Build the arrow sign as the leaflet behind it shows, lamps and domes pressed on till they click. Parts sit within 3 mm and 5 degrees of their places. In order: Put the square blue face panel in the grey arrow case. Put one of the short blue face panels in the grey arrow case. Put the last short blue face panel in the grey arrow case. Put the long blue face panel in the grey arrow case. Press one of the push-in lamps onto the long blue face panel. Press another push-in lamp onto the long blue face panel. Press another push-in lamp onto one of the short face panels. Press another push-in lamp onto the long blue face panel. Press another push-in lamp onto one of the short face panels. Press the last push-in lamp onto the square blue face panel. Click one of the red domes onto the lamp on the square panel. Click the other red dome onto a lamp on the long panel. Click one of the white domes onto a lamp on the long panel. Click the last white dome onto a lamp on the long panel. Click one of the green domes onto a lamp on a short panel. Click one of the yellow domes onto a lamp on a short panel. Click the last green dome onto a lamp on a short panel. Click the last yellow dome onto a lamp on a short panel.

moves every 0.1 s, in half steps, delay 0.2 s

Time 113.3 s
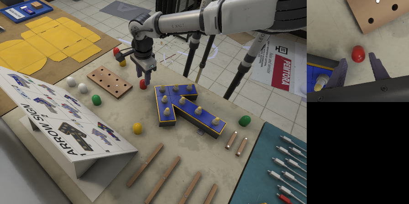C553 R492627372500600500440500580046e567534337

R500520500
hold
R500502500
R500500500500500500476
hold
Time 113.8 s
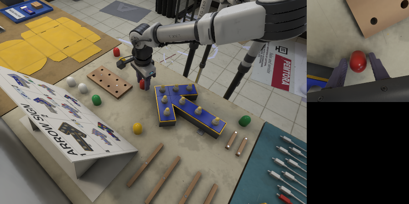C553 R492633372500600500440500580046e565537336

hold
hold
hold
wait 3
R502468499
R503434497
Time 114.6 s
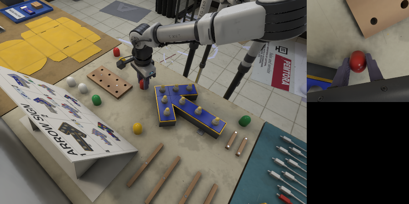C553 R492633372500600500440500580033e565537336

R508412493
R518406486e548460507
R537418475e575492499
R556438461e592500501
R571472451e597500507
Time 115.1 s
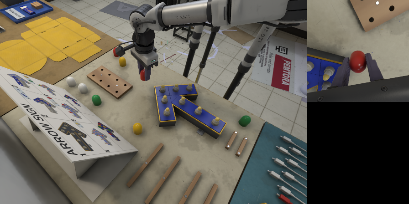C553 R495613370500600499440500580033e578528338

R572502448
R554526462
R531534480500500500500
R512524493
hold
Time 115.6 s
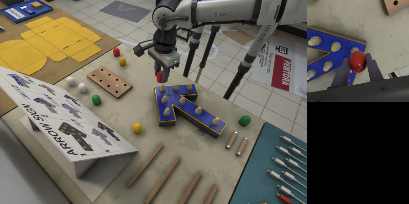C553 R511611359500600500440500580033e597530339

R500500500
hold
R500502500
R500512500
R501524502
R500528500
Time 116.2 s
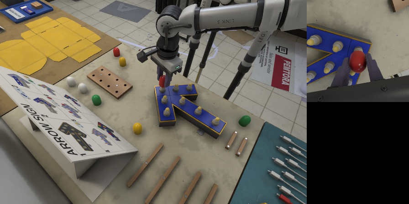C553 R512613358500600500440500580033e597531339

R500528500
R500526500
R501522502
R500520500
R500520500
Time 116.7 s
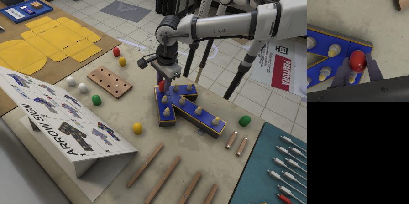C553 R512621358500600500440500580033e595535338

R500518500
R499520498
hold
hold
R500506500
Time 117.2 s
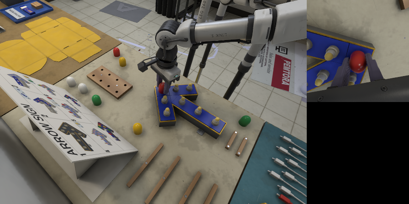C553 R512623358500600499440500580033e595536337

R500494500
R500492500
hold
hold
R499496498500500500511
